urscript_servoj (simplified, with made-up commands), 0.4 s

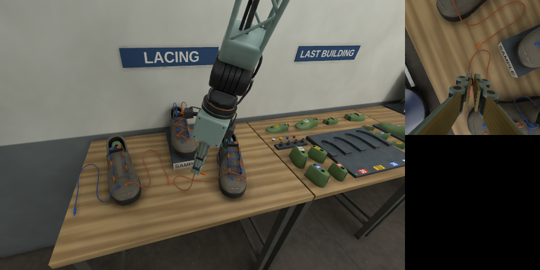R joints 1 34 117 28 23 -83, 746 50 137, 15 18 -97, 84 -55 3, 5. Torso joints 162. Camera 305 176 585, 79 -25 -56, -28 -96 3
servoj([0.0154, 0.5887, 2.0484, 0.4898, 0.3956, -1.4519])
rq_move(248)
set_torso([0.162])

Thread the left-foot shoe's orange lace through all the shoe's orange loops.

servoj([0.1659, 0.5934, 1.9743, 0.6254, 0.6099, -2.0456])
rq_move(255)
